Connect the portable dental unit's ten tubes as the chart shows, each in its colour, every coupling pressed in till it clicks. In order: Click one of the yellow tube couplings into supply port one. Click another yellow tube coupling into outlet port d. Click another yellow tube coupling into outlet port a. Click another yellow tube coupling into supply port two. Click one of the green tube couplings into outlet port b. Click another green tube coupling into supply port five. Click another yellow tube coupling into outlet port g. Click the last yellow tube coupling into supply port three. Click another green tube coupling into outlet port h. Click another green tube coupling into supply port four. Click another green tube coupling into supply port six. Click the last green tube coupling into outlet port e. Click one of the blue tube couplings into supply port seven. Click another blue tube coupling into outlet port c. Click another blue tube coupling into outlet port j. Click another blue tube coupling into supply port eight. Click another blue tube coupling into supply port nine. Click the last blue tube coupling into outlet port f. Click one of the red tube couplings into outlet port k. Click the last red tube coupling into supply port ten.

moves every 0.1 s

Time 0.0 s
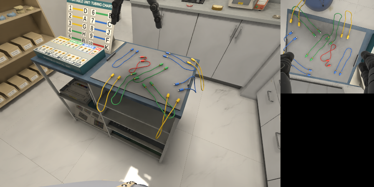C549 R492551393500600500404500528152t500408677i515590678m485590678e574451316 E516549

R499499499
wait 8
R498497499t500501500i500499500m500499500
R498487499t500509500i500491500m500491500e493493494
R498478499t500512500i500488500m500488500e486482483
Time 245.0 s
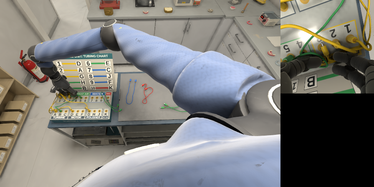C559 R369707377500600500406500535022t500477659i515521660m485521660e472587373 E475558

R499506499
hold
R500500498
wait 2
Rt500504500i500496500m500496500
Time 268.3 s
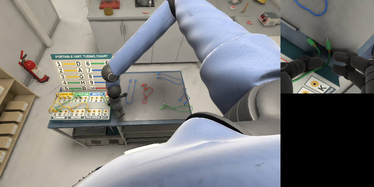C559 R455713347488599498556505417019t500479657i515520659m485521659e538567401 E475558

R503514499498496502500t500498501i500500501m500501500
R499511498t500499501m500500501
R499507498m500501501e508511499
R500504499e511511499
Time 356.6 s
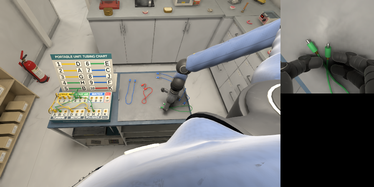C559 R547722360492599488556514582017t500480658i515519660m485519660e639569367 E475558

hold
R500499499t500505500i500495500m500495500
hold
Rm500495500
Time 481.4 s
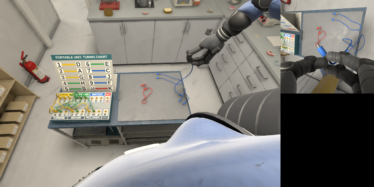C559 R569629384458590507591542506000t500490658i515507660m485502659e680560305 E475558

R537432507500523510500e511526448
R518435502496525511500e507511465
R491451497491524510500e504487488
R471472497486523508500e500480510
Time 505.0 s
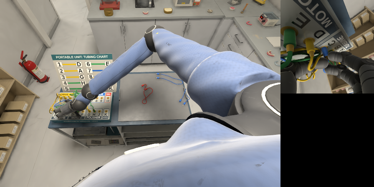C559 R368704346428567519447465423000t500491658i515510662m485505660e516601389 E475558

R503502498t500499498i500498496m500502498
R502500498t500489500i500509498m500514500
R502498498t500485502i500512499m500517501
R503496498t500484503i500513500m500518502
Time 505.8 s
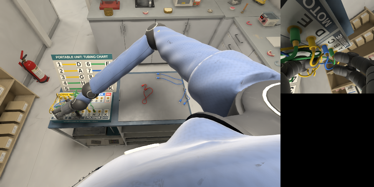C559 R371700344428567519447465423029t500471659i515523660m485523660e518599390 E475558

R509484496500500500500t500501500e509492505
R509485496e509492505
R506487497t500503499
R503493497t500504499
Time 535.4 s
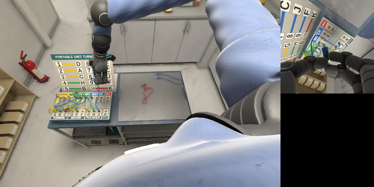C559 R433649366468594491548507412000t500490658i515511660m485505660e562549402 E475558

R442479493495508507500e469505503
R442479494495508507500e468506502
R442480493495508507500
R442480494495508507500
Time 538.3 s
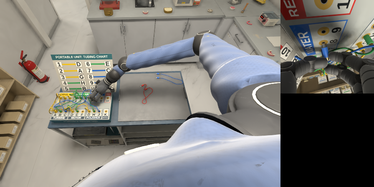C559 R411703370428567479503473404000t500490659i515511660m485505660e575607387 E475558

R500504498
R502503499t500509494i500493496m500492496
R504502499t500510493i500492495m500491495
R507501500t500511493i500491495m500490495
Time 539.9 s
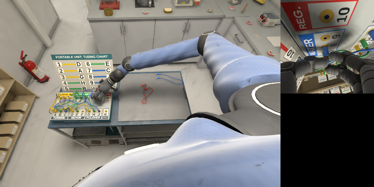C559 R416702372428566479504473404000t500490658i515512661m485505659e580606387 E475558

R502509498
R502510498
hold
hold
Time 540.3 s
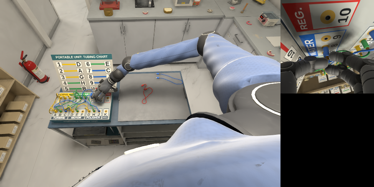C559 R416703372428566479504473404000t500491657i515512660m485506659e580606387 E475558

R500506497
R499503496
R499502496
hold
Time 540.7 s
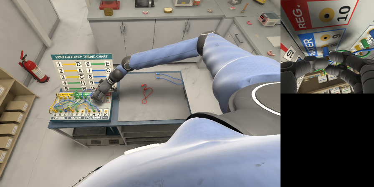C559 R415702371428566479504473404000t500491658i515512660m485506659e580606387 E475558

R501505498
R502507498e498500500
R503509498
R503511498
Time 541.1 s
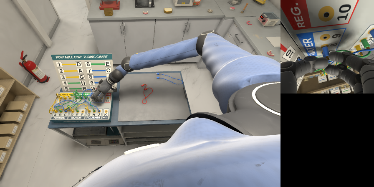C559 R415703371428566479504474404000t500491658i515512660m485506659e579606387 E475558

hold
hold
hold
R502504498t500509494i500491495m500492496
R502501498t500499498i500499498m500502499
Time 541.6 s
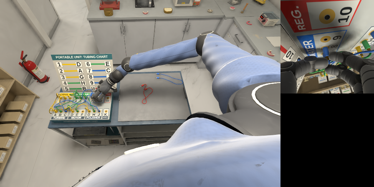C559 R415704371428566479504473404000t500491658i515512660m485506659e579607387 E475558

R502499498t500489500i500507499m500513500
R502498498t500485502i500511500m500517501
R503496498t500485503i500511501m500518502
R502494499t500492501i500506501m500509501
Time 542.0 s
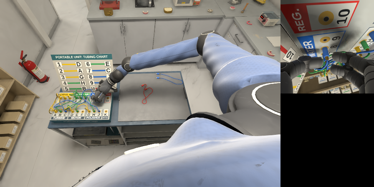C559 R416703371428567479503473404021t500477659i515521660m485520660e580606386 E475558

R503492500t500498499m500503500
R505489501t500501499m500499500
R508486501
R509484501
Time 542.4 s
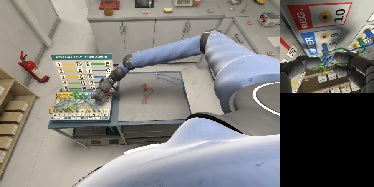C559 R419699371429567479503474404025t500476658i515522660m485523660e583603387 E475558

R508485501
R506488501
R503493500
hold
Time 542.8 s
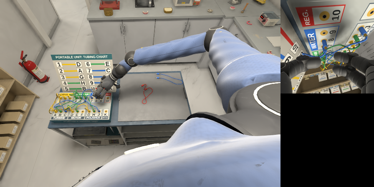C559 R421694372428567479503474404024t500476658i515522660m485523660e586601387 E475558

hold
R499499499
hold
R505496496499501499500
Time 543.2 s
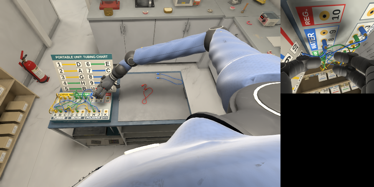C559 R422694372429567479503473404024t500476658i515522660m485522660e586601387 E475558

R515491492497503498500
R527487490493508495500e524488496
R538488490487515490500e529485495
R544491491483520487500e532486493
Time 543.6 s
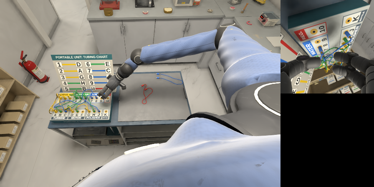C559 R435690369433571481483460410024t500476658i515522660m485522660e596596385 E475558

R549495493482522486500e535487490
R552498498481524485500e534486489
R552500503481525485500e533484489
R551502509483526485500e530485489
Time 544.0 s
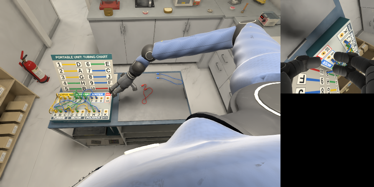C559 R458689370442580484443446437024t500476658i515522660m485522660e611590381 E475558

R550504515484527485500e527485490
R548506521484528486500e522486491
R545506527485528486500
R543506531486528486500
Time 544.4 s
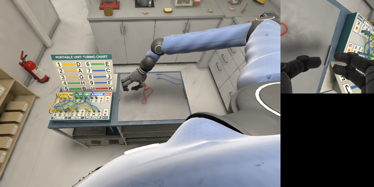C559 R479692380453587487415451481024t500476658i515522660m485522660e621584376 E475558

R540507533487529486500
R540507534489530486500
R540507533490531486500e507491498
R540506533491531487500e505491499
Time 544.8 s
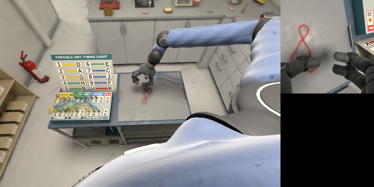C559 R498696396465593490410469530024t500476658i515522660m485522660e626581374 E475558

R540506534492531487500e504494499
R541507534493532487500e501497500
R540507534494532488500e501498500
R540507534496532488500e500500500
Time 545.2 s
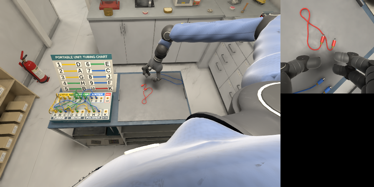C559 R516700411478597493432489572024t500476658i515522660m485522660e627578374 E475558

R540507534497533488500e497500502
R540507534498533489500e497500502
R540507533499533489500e497501502
R538508532500532490500e495503503
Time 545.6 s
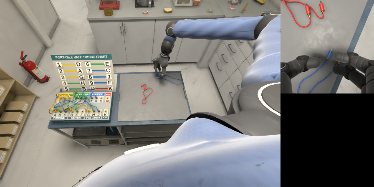C559 R535703426491600497475500597024t500476658i515522660m485522660e627578374 E475558

R535510530501530491500e493504504
R528514523501525492500
R518518515502517494500
R509516507502510496500
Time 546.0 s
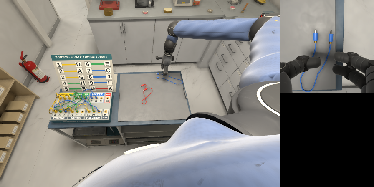C559 R546711436500600500509500600024t500476658i515522660m485522660e624581375 E475558

R503507501
hold
hold
hold
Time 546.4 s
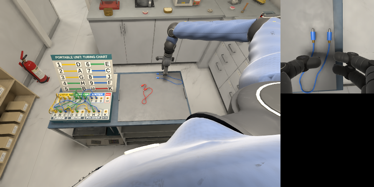C559 R546712436501600500509500600024t500476658i515522660m485522660e624581375 E475558

R493505500500499500500
R487511502500498500500
R483515502500497500500
R484516502500497500500
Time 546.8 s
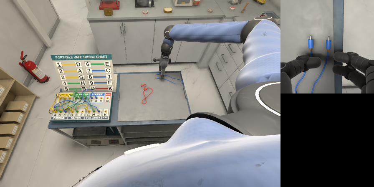C559 R540718437501600500506500600024t500476658i515522660m485522660e619585377 E475558

R489515500501498500500
R497512499
R500508498
R500503499500500500500
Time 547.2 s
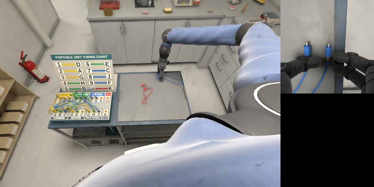C559 R539723437501600500505500600024t500476658i515522660m485522660e616588378 E475558

R499500499
hold
R499500499
hold
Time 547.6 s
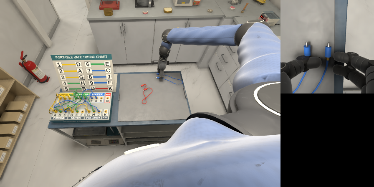C559 R539723438501600500504500600024t500476658i515522660m485522660e615588378 E475558

hold
Rt500504501i500495500m500495500
hold
Rt500504501i500495500m500495500
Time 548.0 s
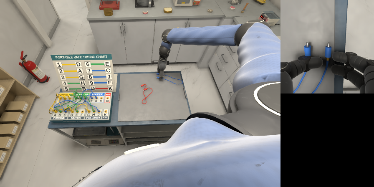C559 R539723438501600499504501600017t500480658i515519660m485519660e615588378 E475558

Rt500503500i500495500m500495500
Rt500503500i500495500m500495500
Rt500503500i500495500m500495500
Rt500504500i500495500m500495500
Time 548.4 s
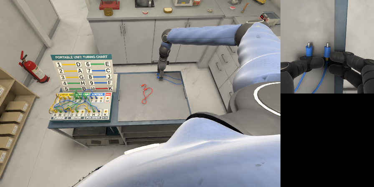C559 R539723437501600499504500600009t500482659i515514660m485513660e615588378 E475558

Rt500504500i500500499m500495500
Rt500504500i500501500m500495500
Rt500504500m500495500
Rt500504500m500495500
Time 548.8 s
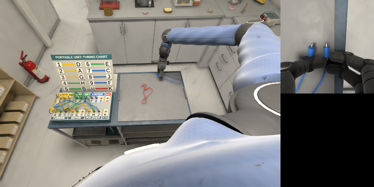C559 R539723438501600500504500600002t500487659i515514660m485508660e615588378 E475558

Rt500499500m500495500
Rt500502499i500498499m500498499
Rt500503498i500496498m500498498
R499498499
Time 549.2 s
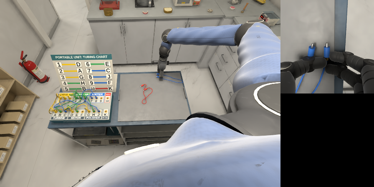C559 R539723437501600500504500600000t500487658i515513660m485506660e615588378 E475558

R499496499
R499493499
R500490499
R500486498
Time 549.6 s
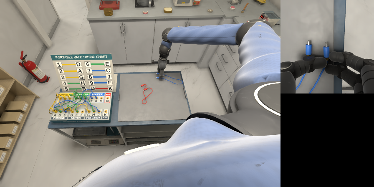C559 R539721437501600500505500600000t500488658i515513660m485506660e616588378 E475558

R499481498
R499481498e501492502
R500484498e501492502
R499488499
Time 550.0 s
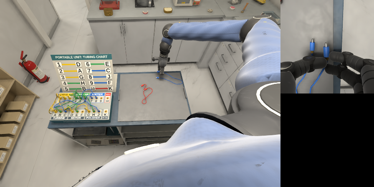C559 R539713437501600500505500600000t500488658i515513660m485506660e618584378 E475558

hold
hold
hold
hold
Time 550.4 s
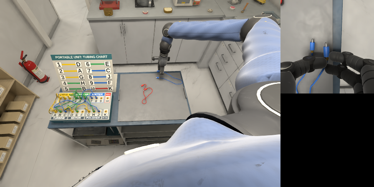C559 R539713437501600500505500600000t500488658i515512660m485506660e618583378 E475558

R500485498
R499470498500499500500
R497447497500495501500m500498499
R494428494499488504500t500503499i500497499e517471496
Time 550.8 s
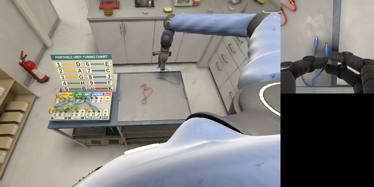C559 R538696436499600500499500600000t500488658i515512659m485506660e622578377 E475558

R491417489500478511500t500504498m500497498e530464487
R488414485501470517500
R488413484504465520500t500505497i500496498m500496498
R486413484507463521500
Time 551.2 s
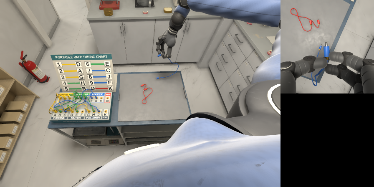C559 R533659431475597500455488589000t500489658i515512660m485506660e638563368 E475558

R485414484509464520500t500505497i500495498
R486413485512465518500t500506497m500495498e527476476
R489414488515465516500i500494497m500495497
R492418491517466513500t500507496
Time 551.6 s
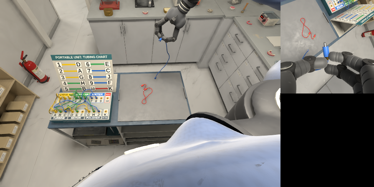C559 R527621425452588500423458549000t500489658i515511660m485505660e651553357 E475558

R495434490518467509500t500507496i500494497m500494497
R497453487519467506500t500508496i500493497
R497474483520467504500t500508495m500493496
R497490480520468503500t500509495i500493497
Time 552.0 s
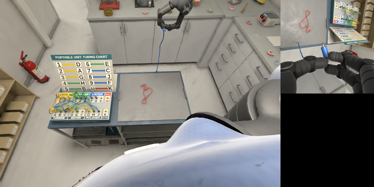C559 R526604420445584500416446493000t500490658i515511659m485505660e655549352 E475558

R497497478519468502500i500492496m500492495
R498498478519469501500t500510494
R497499478519469501500m500491495
R497499478520468501500i500491496
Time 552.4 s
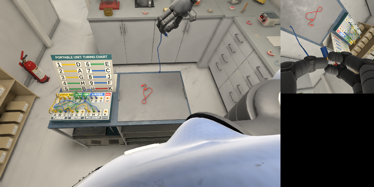C559 R525604411444583499434455440000t500490658i515510660m485505660e658549348 E475558

R497498478520469501500t500511493i500491495m500490494
R498498478520469501500
R498499478520469502500i500491495
R498499478519470502500
